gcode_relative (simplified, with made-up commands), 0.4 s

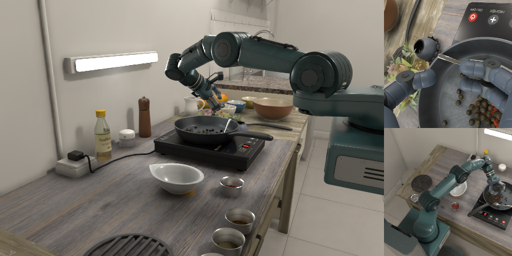R 524 -255 195, -43 -69 -58, -42 72 -55, 20, tips 0 -18 108, 10 17 109, -10 17 109. Camera 159 744 426, 42 -86 -30, -90 -44 1

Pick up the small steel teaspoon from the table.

G91 G1 X-1.0 Y-5.4 Z-9.8 A4.8 B-10.4 C-9.5 S20.4
